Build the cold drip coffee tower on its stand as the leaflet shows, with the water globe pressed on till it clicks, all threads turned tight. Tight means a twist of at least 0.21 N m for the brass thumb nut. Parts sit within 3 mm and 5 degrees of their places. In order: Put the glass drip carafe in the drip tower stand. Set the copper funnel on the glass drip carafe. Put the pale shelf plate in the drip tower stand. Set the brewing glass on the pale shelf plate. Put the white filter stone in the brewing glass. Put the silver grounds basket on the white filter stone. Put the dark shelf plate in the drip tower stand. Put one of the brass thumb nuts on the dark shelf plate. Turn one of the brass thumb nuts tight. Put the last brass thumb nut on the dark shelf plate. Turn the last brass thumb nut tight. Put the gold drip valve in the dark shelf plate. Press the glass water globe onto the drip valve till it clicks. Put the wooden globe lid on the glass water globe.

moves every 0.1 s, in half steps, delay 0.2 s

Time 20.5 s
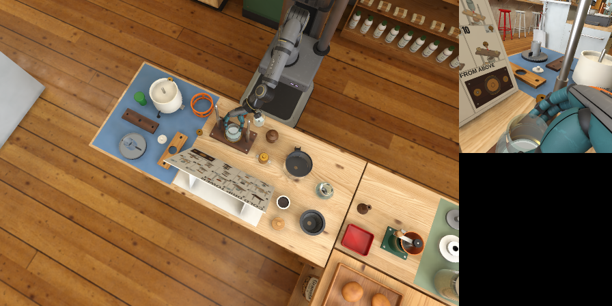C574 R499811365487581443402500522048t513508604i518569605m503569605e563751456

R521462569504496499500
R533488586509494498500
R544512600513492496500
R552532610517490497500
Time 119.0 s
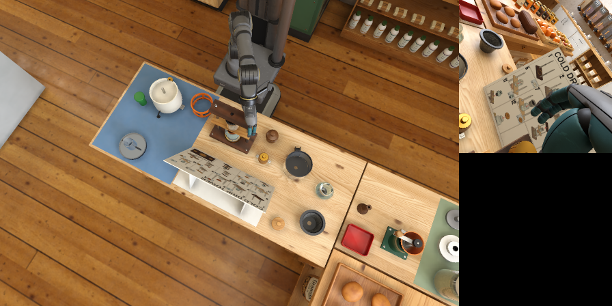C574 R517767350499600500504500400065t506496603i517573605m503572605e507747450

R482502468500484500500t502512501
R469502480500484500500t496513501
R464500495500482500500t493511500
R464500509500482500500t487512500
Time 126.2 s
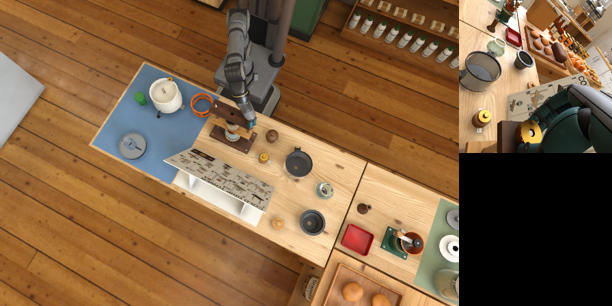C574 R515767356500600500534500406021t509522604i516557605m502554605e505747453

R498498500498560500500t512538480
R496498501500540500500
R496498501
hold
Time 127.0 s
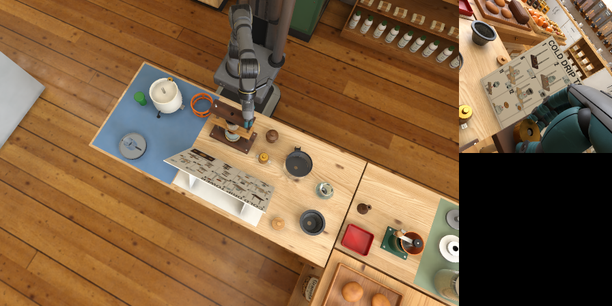C574 R514767356500600500492500400021t512522604i517556605m504554605e507746457

R500498500500554500500
R500498500498560500500
R500498500498564500500
R500498500498560500500
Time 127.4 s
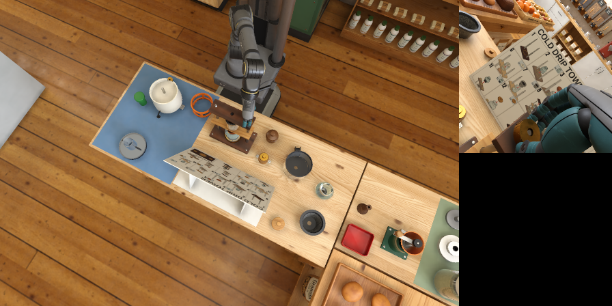C574 R514767356500600500473500404021t512522604i517556605m503554605e508746456

R498498500500544500500
R498498500500526500500
Rt512539479
hold
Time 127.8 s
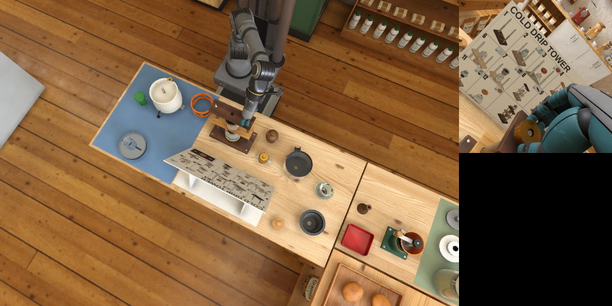C574 R515767356500600500447500416021t509522604i517556605m503554605e509747452

hold
Rt514539478
hold
hold
R498498502
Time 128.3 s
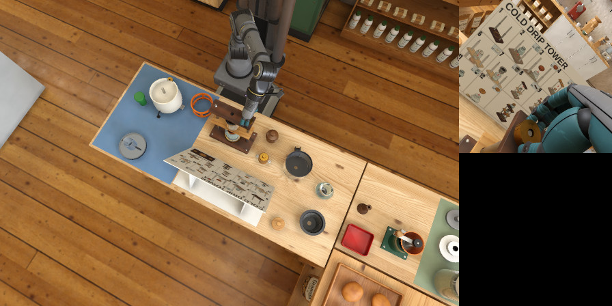C574 R515767356500600500444500417021t509522604i518556605m503554605e509747451

hold
hold
hold
R498496500t508522492i499485495m500493497
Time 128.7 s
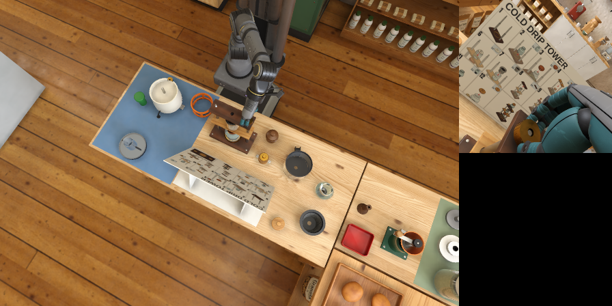C574 R515767356500600500444500417021t510522604i518556605m503554605e509747452

Rt499500500i500499500m500499500
Rt500499500i500501500m500501500
R498496502t500499500i500502500m500502500
Rt501499500i500502500m500502500
Rt501499500i500502500m500502500
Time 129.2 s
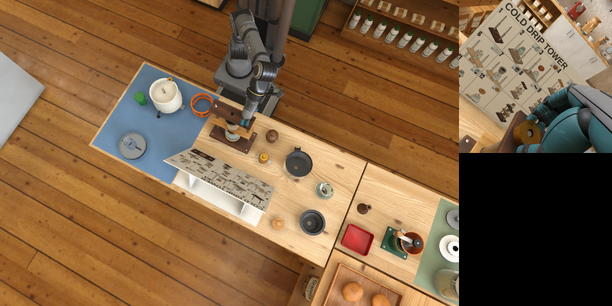C574 R515767356500600500444500417025t509519604i518557606m503555606e509747451

Rt502493500i500508500m500508500
Rt502493500i500509500m500508500
Rt502495500i500506499
Ri500501499
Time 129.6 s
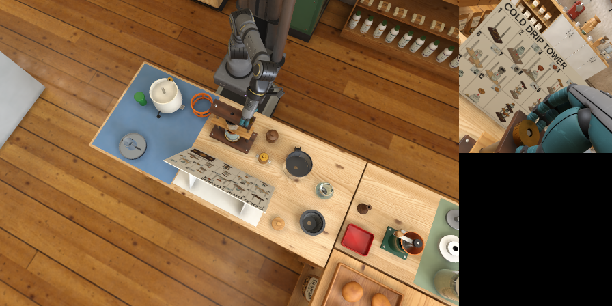C574 R515767357500600500444500417030t510517604i518561606m503559606e509747451

hold
Ri500499500
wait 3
Re508500501
hold
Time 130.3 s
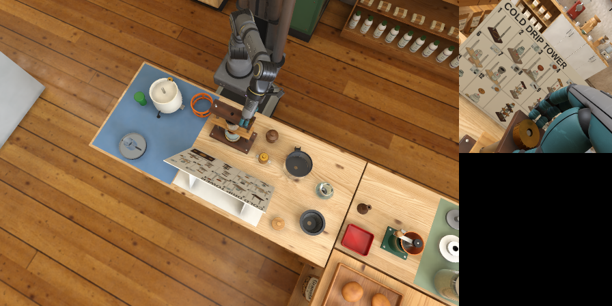C574 R515767357500600500444500417041t512512604i518566605m503565606e509747451

hold
Re514500503
hold
hold
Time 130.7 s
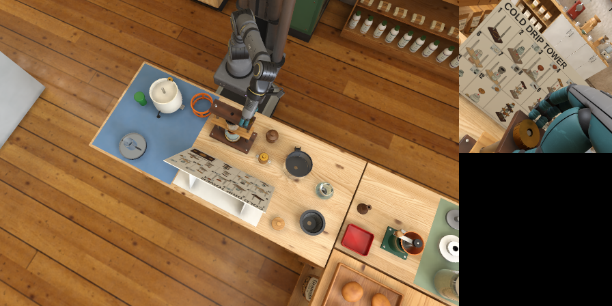C574 R515767357500600500444500417041t512512604i518566605m503565606e510747452

R495478505t501499500i500501500m501502499e516500499
R490460512500502500500t501494500i500506500m501507499
R481454535500504500500i500507500m500507500
R466460563500508500500
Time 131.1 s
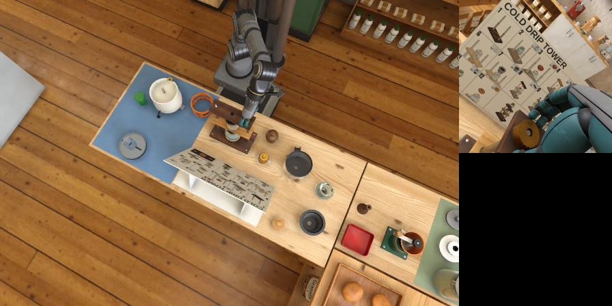C574 R514766357500600500443500418041t512512604i518566605m503565605e512747452

R448476592500510500500i500502500
R436492612500514500500m500501500
R426506620500520500500
R420516621500524500500
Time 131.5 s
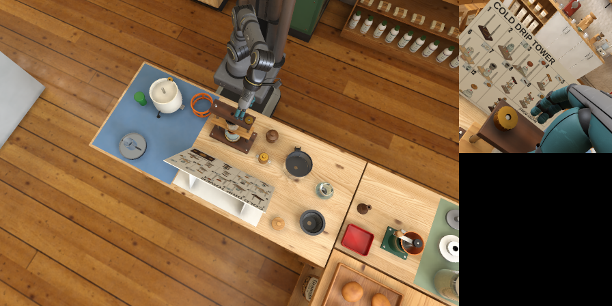C574 R510760365500600500441500419053t513507604i518573605m503572605e509746458

R416526619500530500500
R413534614502536500500
R408544607502542500500
R406550600502546500500e470530582
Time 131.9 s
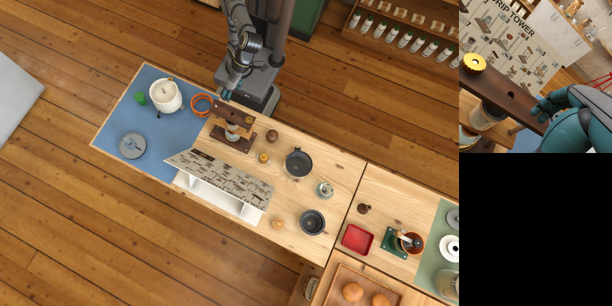C574 R498762384500600499432499427054t513506604i518573605m503573605e498746476

R402556595502548500500e477532577
R403560594502550500500e487534571
R402562589502550500500e498534567
R400564587502548500500e505532562
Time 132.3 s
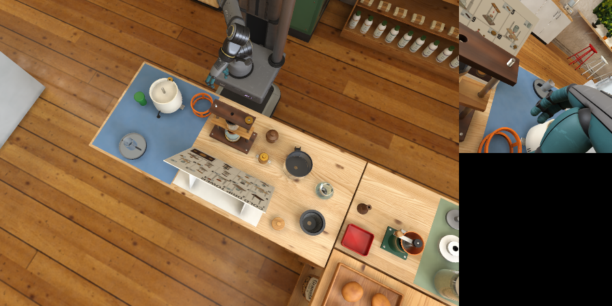C574 R484769401500600499416500446054t513506604i518573605m503573605e493751490

R399568583502546500500e510530557
R398572578500544500500e501532551
R399576572500540500500e487534544
R398580564500538500500e477536536
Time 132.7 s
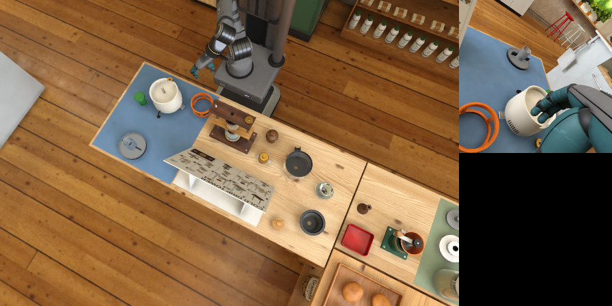C574 R468780416500600500405500470054t513506604i518573605m503573605e493756501

R397586558502534500500e476532528
R397590552502532500500e486522520
R396592545502528500500e494510509
R396592541500526500500e500498500
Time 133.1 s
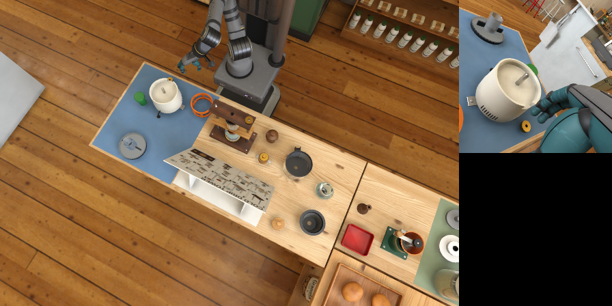C574 R451792427500600499400500492054t513506604i518573605m503573605e490762508

R403588537500522502500e500490490
R415578531500520502500e497488485
R441554519
R468530510
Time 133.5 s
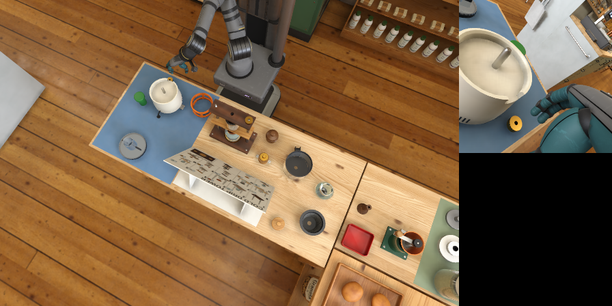C574 R435807434501600500400501507054t513506604i518573605m503573605e490763508

hold
hold
hold
hold
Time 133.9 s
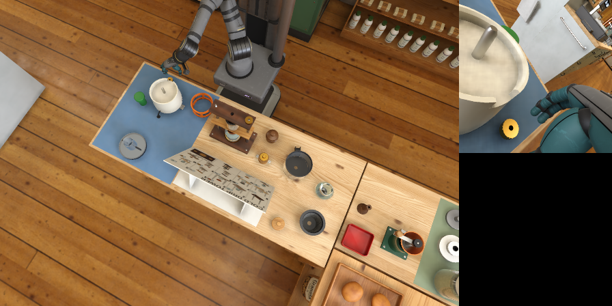C574 R428814437500600499401500513054t513506604i518573605m503573605e489762507

hold
hold
R501500496
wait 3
R498500498
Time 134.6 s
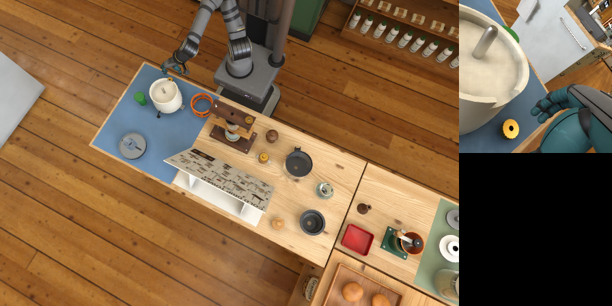C574 R428814437500600499401500512054t513506604i518573605m503573605e489762507

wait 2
Re514486488
Re540468473
Re563452457
Re574450445
Re573454438
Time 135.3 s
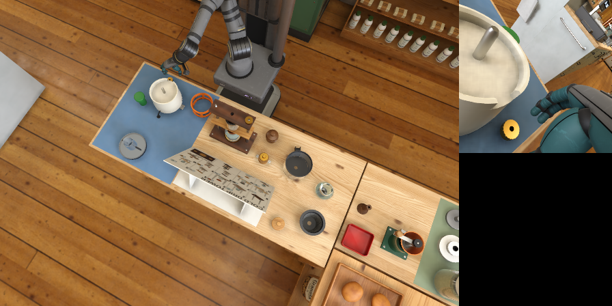C574 R428814437500600499401500512054t513506604i518573605m503573605e491760505

Re569460438
Re561468438
Re554474441
Re547480444
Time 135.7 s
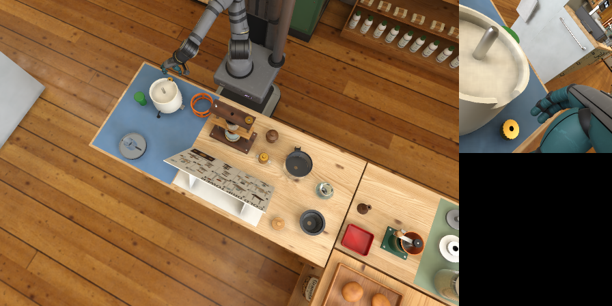C574 R428814437500600500401500512054t513506604i518573605m503573605e503752496

Re543484447
Re538488450
Re533492453
hold
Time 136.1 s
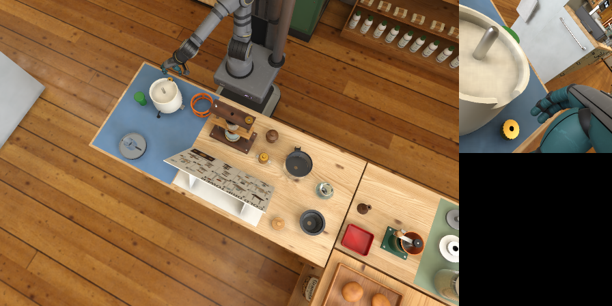C574 R428814437500600500401500512054t513506604i518573605m503573605e511748487

hold
hold
hold
hold
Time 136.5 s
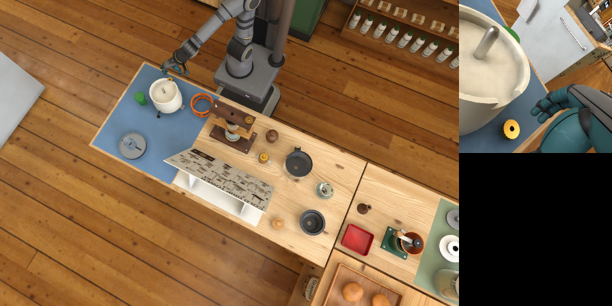C574 R428814437500600500401500512054t513506604i518573605m503573605e515747481

R484518501t500503500i500497500m500498500
R467538502t500506500i500496500
R457560502t501520498i499488499m500494499
R459574502t500502500i500498500m500499500
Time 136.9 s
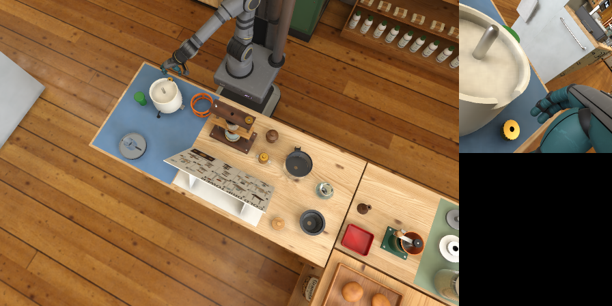C574 R427815437500600499401500512052t513508604i518571605m503572605e515747481

R471576503m500498500
R485568501t499492501
R494546501
Rt500498500
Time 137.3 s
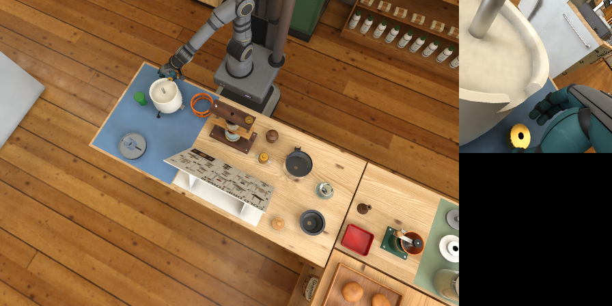C574 R421827437500600500401500513043t513513604i518567605m503569605e509745473

hold
hold
hold
hold
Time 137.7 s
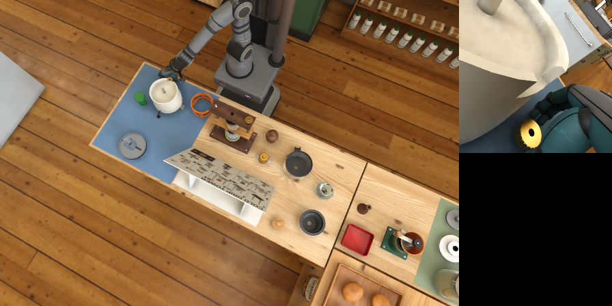C574 R421831437500600499401500512046t513510604i518568605m503568605e506745470

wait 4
Rt500506500i500495500m500495500
R498500500
Ri500495500m500495500
Rt500504500i500496500m500495500
Rt500504500i500496500m500495500
Ri500496500m500495500
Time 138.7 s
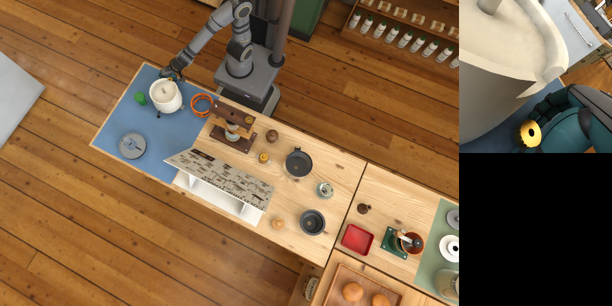C574 R421831437500600499401500512036t513515604i518564605m503564605e506745470

Rt500504500i500496500m500495500
Rt500504500i500496500m500495500
Ri500498500m500495500
Rt500501500i499500500m500499500
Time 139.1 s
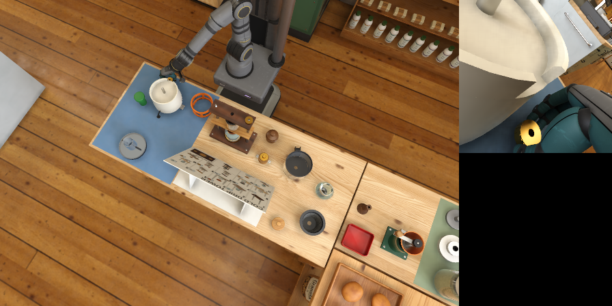C574 R420831437500600499401500512027t513519604i518559605m503558605e506745470

Rt500506499i500497499
Rt500510498i500494499m500498499
Rt500511498
Rt501511497i500493498m500495498
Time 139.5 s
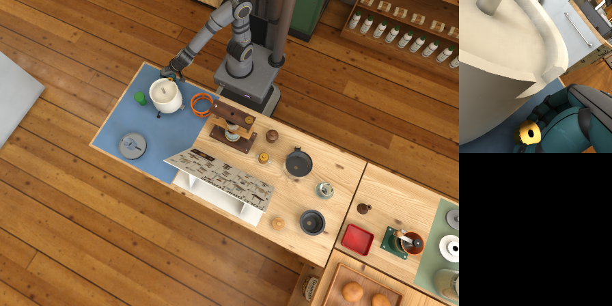C574 R420831437500600499401500512026t513519605i517558605m503556606e506745470

Ri499493498
hold
Re506498489
hold
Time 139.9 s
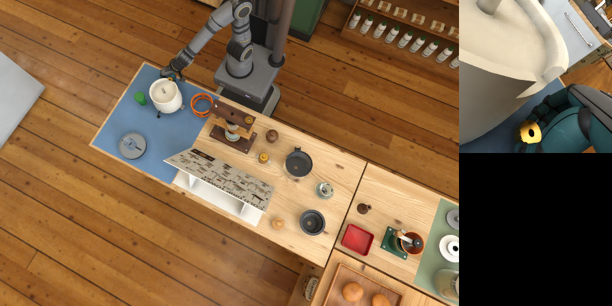C574 R420831437500600499401500512023t513521604i518557605m503556605e506745470

R500494502
R502474502e521500498
R507448505
R523422517502496500500
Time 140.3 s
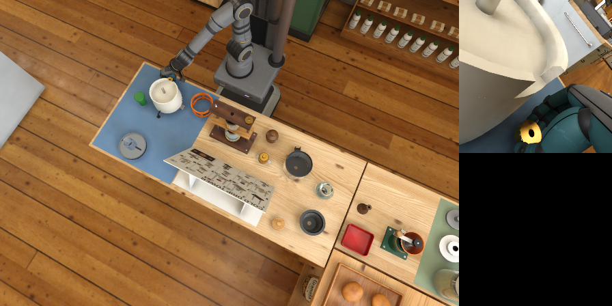C574 R421831438500600499401500513023t513521604i517557605m503556605e507745469

R543406520502490500500
R564400508500480500500t500512498i500493499
R576400486500468498500t500512497i500492498
R583406459500460498500
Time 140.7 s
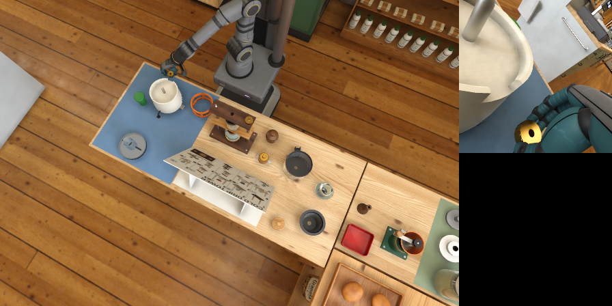C574 R425819440499600500400499510023t513521604i517557605m503556605e515746473

R583410436500454498500m501495499
R582416422500452498500
R580418413500452498500e513514529
R578420409500454498500
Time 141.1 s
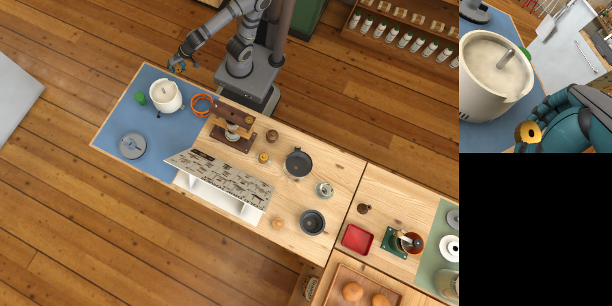C574 R438803434499600500401500488023t513521604i518557605m503556605e527750484

R579420407500456500500
R579422405500456500500
R579422407500458500500
R579424407500456498500
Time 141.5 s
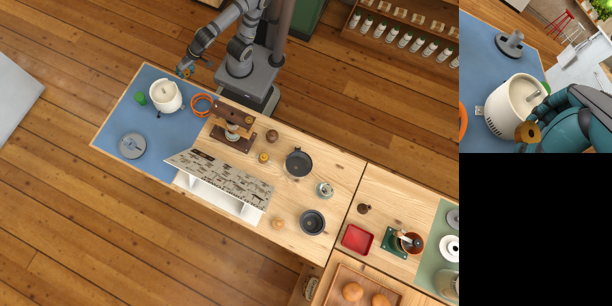C574 R450790419499600500407500464023t513521604i518557605m504556606e528752488

R579424407500456498500
R579424407498456498500
R579424407498456498500
R579426407498454500500
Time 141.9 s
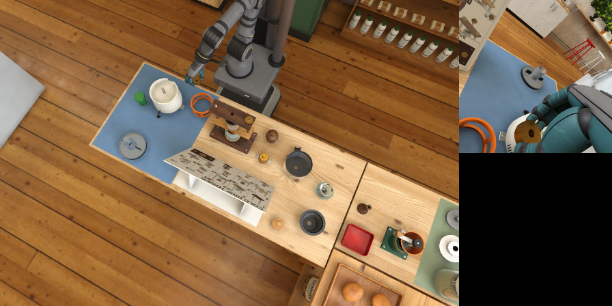C574 R463778404500600501418500442023t513521604i518557605m504556606e523750487

R578428409500454500500
R573434416500456500500
R560444430500462500500
R540464453
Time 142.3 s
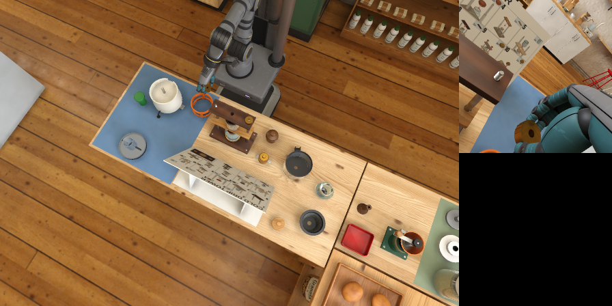C574 R476766389500600500435500424023t513521604i518557605m504556606e517747481

R519480477498488498500
R506492491
hold
hold
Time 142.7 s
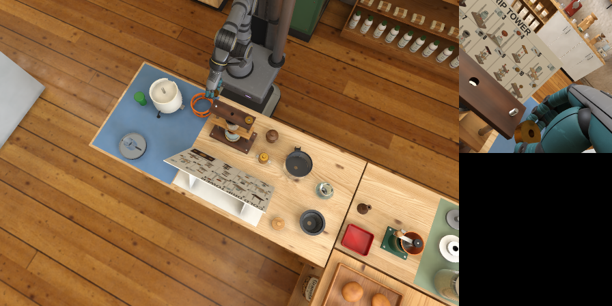C574 R483760382500600500446500416023t513521604i518557605m504556606e513746475

R499500496
R498502479
R500504459
R499506449t502513497
R499510449
